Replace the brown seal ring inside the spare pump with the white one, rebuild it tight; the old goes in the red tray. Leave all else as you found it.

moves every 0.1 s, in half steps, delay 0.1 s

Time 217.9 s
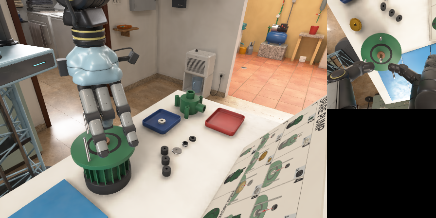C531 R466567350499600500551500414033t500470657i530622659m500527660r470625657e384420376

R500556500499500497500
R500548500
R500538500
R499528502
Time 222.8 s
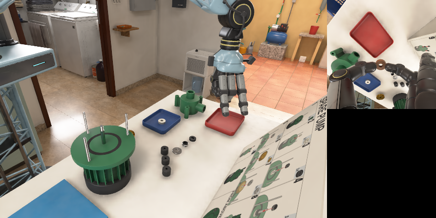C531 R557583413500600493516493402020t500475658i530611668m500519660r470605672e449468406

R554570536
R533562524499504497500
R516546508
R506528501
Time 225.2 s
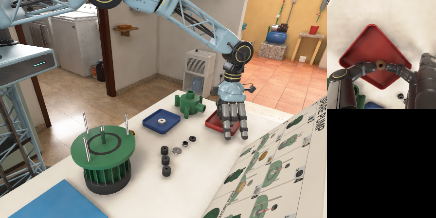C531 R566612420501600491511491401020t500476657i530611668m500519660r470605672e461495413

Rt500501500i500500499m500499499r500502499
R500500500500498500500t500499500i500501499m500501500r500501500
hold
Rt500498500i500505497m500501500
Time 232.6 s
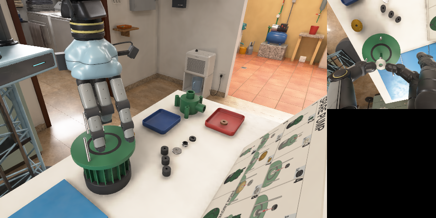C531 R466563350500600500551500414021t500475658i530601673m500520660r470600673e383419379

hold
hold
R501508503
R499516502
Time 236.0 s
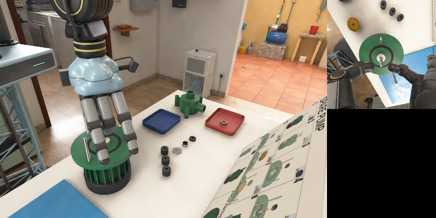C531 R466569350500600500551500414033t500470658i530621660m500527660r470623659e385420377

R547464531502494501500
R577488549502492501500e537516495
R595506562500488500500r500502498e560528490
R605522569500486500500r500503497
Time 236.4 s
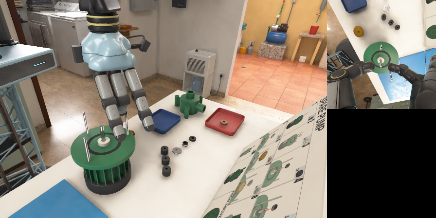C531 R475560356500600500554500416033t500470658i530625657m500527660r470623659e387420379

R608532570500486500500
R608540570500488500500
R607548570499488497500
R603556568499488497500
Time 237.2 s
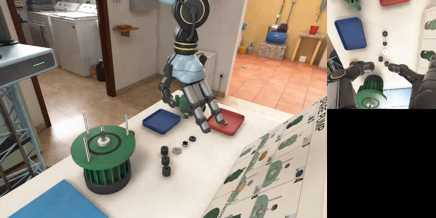C531 R518579385499600501569501427033t500470658i530625657m500527660r470622659e424444380

R561594539499494497500
R538584522500496496500
R519566511
R505540503
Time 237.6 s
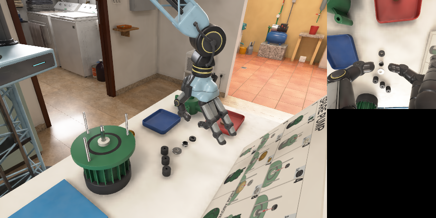C531 R531598393499600500573501431033t500470658i530625657m500527660r470622659e439460383

R501522498
hold
hold
R500498500
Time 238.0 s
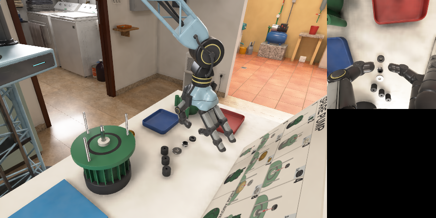C531 R532604394500600500573500431033t500470658i530625657m500527660r470622659e441463383

hold
R500502500t500502500m500499500r500503498
R498512499r500502498
R496524498499500502500t500503499i500494505m500495499r500499501
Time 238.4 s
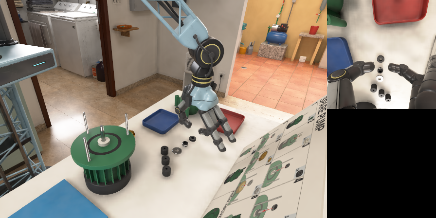C531 R532604394501600500573500431032t500471658i530625657m500527660r470623658e441463383

R498536499t500499500i500499500m500500501r500501499
R500538500t500501499i500499501m500498499r500499501
R500534500t500501500i500503497m500500501r500501499
R500522500i500501499m500498499
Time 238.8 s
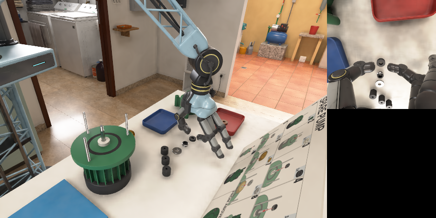C531 R531611394499600500573500431029t500472658i530623658m500524660r470622659e443467384

R499510502t500502499i500495505m500495498r500499501
Rt500501500i500501499m500501500r500503497
Rm500502501
Rt500500501r500503497
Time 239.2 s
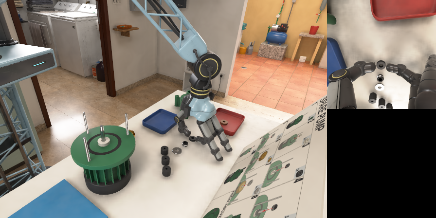C531 R531613394500600500573500431026t500474657i530622660m500522659r470622659e444469384

Rt500501501m500499501
Rt500505500m500495500
Rm500495500
Rt500505500m500495500
Rm500495500
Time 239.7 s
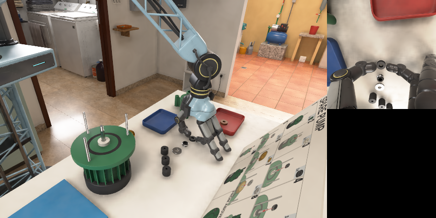C531 R531613394500600500573500431021t500477658i530619662m500521660r470622660e444469384

Rt500503500m500495500
Rt500499499m500499499
Rt500501498i500503497m500497498r500501499
Ri500499501m500496497r500497503
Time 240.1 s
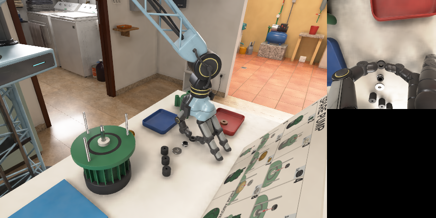C531 R531613394500600500573500431016t500478658i530619662m500517660r470622660e444468384

R500494500t500503499i500496503r500494505
R500484500i500496503m500496499r500493505
R501474498i500496503r500494505
R499464497i500499501r500495504e485480491
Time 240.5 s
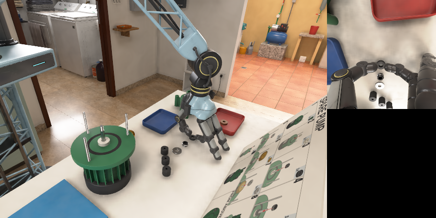C531 R531611394500600500573500431016t500478658i530612668m500517660r470614666e444468384

R494442495m500495498r500494504
R485422491t500503498r500497502
R471406482500504500500
R458402472500506500500
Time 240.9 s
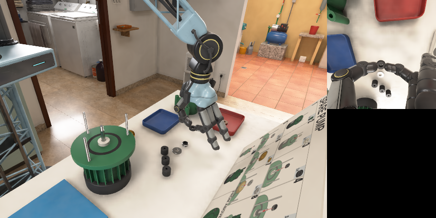C531 R529598393500600500572500431016t500478658i530612668m500517660r470606671e439460383

R443406460502506501500i500499501
R433414455501508503500
R426424450501510503500e423434482
R423432448501510503500
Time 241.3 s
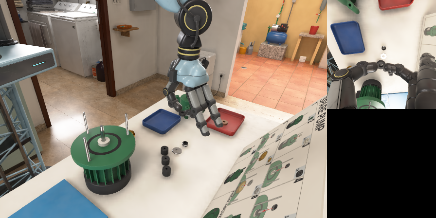C531 R517579384501600500569499427016t500478658i530610669m500517660r470606671e425444381

R416440443501510503500
R412446442499510502500
R411452441499510502500
R409458440501512503500
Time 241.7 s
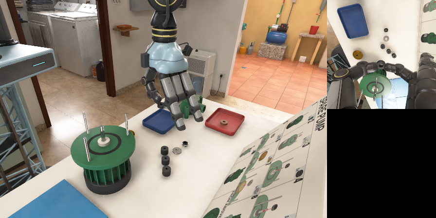C531 R500567373501600499563499423016t500478658i530609669m500517660r470606671e408431379

R406466436501512503500
R404472436501512503500
R405482438501510503500e431470497
R409494440502510501500e439476494
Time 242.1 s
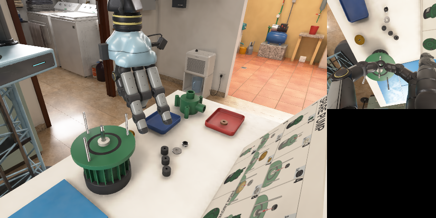C531 R480560360500600500557500417016t500478658i530609669m500517660r470606671e392422380

R424510449500510500500e459486494
R444518463499508502500
R471522482
R490516493
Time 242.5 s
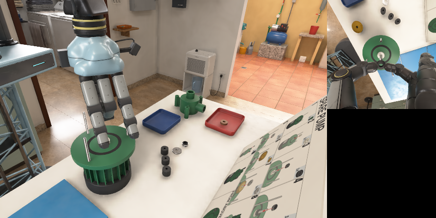C531 R466562351501600500551500414016t500478658i530609669m500517660r470606671e382418379

R496510498
hold
hold
hold
R502508501
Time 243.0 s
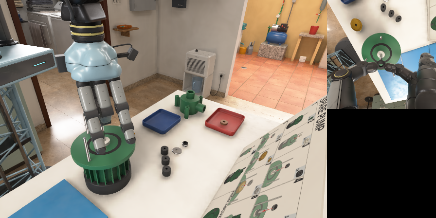C531 R465564350500600500551500414016t500478658i530609669m500517660r470606671e383419378

R502516501
R500522500
R500522500
R499520502
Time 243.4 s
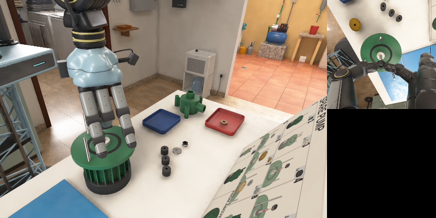C531 R466567350500600500551500414016t500478658i530609669m500517660r470606671e384420377

R500518500
R500520500
R500526500
R500530500
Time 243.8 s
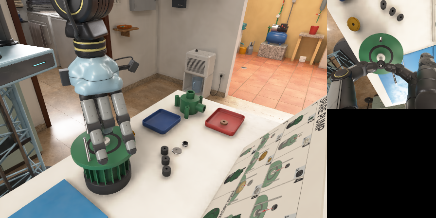C531 R466572350500600500551500414016t500478658i530609669m500517660r470606671e386421375

R500530500
R500528500
R500528500
R500522500
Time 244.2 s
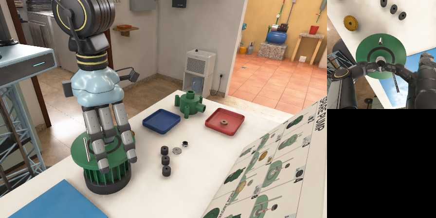C531 R466578350500600500551500414016t500478658i530609669m500517660r470606671e390424373

R500512500
R500504500
hold
hold
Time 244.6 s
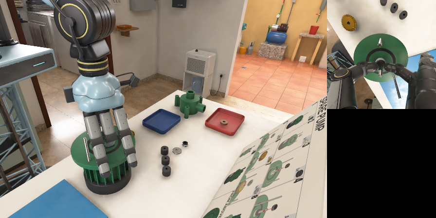C531 R466580350500600500551500414016t500478658i530609669m500517660r470606671e392425372

Rt500502499m500497499r500502498
Rt500501500i500501500m500500501r500501500
R500500500500498500500t500499500m500501500
Rr500502499
Rt500498500i500500501m500502500
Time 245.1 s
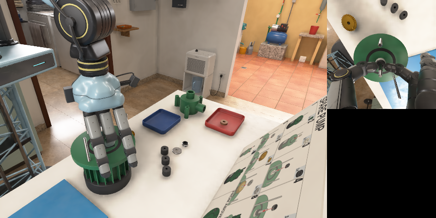C531 R466580350500600500552500415016t500478658i530609669m500517660r470606672e392425372

Rt500498500i500498502m500502500r500499501
R500492500t500495500i500507495m500506500r500508494
R500480500500502500500t500496500i500508494m500506500r500513490
R500458500i500512491r500512491
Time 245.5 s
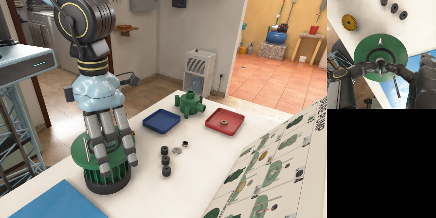C531 R466579350500600500552500415023t500475658i530612668m500521660r470608670e391425372

R499442502t500499500r500509493
R500430500i500506494r500505496e460476519
R504430502i500505496r500505496
R520444509502498501500
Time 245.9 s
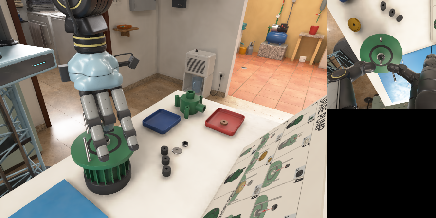C531 R466567350500600499551499414028t500473658i530619662m500525660r470616665e385421376

R541464526502494501500i500503497r500505496
R567488540500490500500i500505496r500505495
R585504550500488500500r500505496
R596520558500488500500
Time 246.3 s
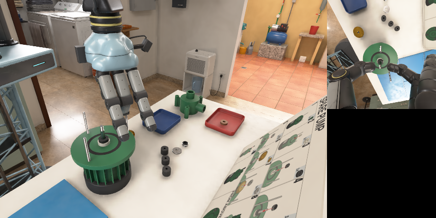C531 R476561356500600500556500417028t500473658i530621661m500525660r470621661e386420379

R602532561500488500500
R600542560500486500500r500504496
R598550559500486500500
R595558557499486497500e585560493
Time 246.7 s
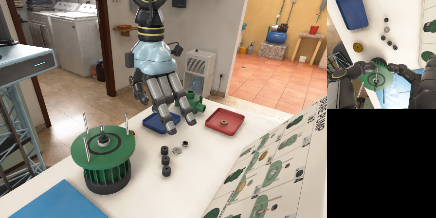C531 R497568369499600500563501422028t500473658i530623658m500525660r470622659e402428378

R591566556499488497500r500504496
R585576550499490497500
R577584547501490498500
R562590538501490498500
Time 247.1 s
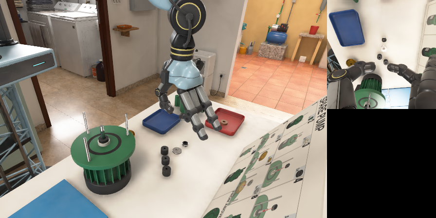C531 R515582380499600500570501428028t500473658i530623658m500525660r470622660e421442378

R547586526
R527574517500496496500
R514558509
R504536502
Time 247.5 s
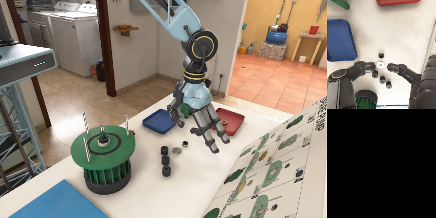C531 R524599386499600500573501431028t500473658i530623658m500525660r470622660e434456379

R501518498
R500506500
hold
hold
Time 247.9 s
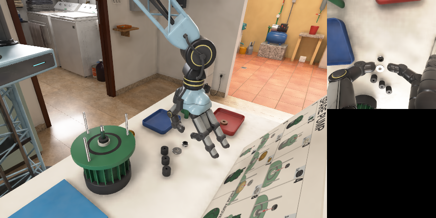C531 R524602386500600500573500431028t500473658i530623658m500525660r470622660e436459379

R498512499i500501499r500503497
R496524498t500502499i500500499m500497498r500502498
R496536498t500501500i500501499m500499500r500503497e513520495
R500538500t500502499i500501499m500497499r500503497e514524493
R500532500t500503499i500499501m500496499r500499501e512520497
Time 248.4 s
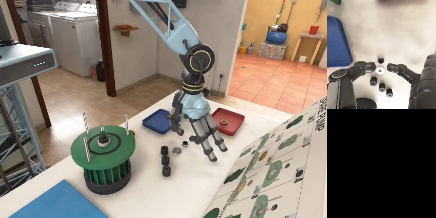C531 R524607386500600500573500431026t500474657i530621660m500523659r470621661e437461379

R500524500t500500501i500505496m500500501r500503497e509514500
Rm500502501r500505496e504506500
R500502500t500499501i500504496
hold
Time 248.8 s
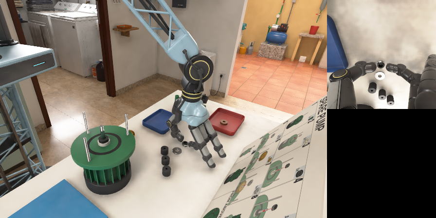C531 R524612386500600500573500431024t500475658i530623659m500522660r470620661e439464378

Ri500502498r500504496
Rt500502500i500503497m500498500r500503497
Rt500506500m500495500
Rt500505500
Rt500504500m500495500r500503497
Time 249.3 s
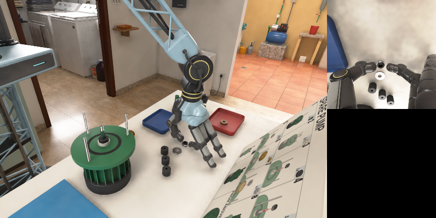C531 R524612386500600500573500431022t500476658i530621660m500522660r470622660e439464378

Rt500503500m500495500
Rt500503500m500495500
Rt500503500m500495500
Rt500500499i500503497m500498499r500503497
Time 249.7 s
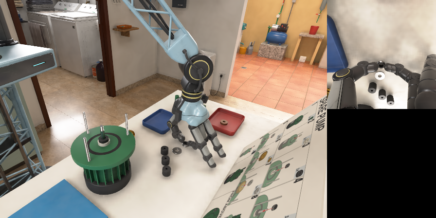C531 R524612386500600500573500431013t500480659i530621660m500517660r470621660e439464378

Rt500502497i500499500m500495497r500499500
Ri500496503r500496503
Rt500504498i500495504m500494498r500495504
R500494500i500497502m500495498r500497503
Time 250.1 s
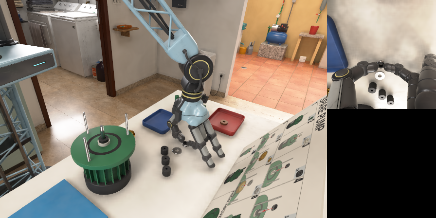C531 R524612386500600500573500431013t500479658i530616664m500516660r470616664e439464378

R500486500i500499501r500498501
R500476500
R498468499i500501499r500497502
R495452497r500494504
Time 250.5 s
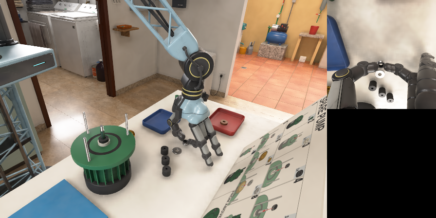C531 R524609386500600500573500431013t500480658i530611668m500516660r470611668e438462378

R489434495499502502500
R482414487
R469406481500504500500e444438492
R455406473500506500500
